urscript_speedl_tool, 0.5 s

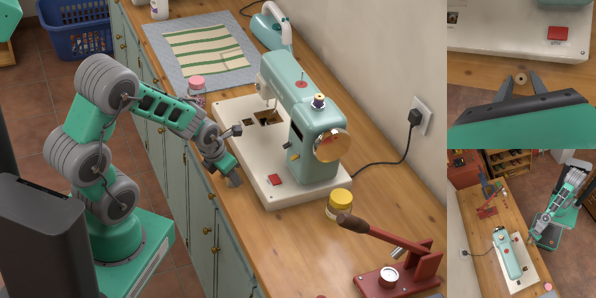R 47 1270 1266, 32 91 27, 64 0 -76, 42. Camera 1302, 1 68 74, 100 -2 0

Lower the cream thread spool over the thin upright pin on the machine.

speedl(in_tool([0.001, 0.000, 0.001, 0.00, 0.00, 0.00]), a=5)
rq_move(205)
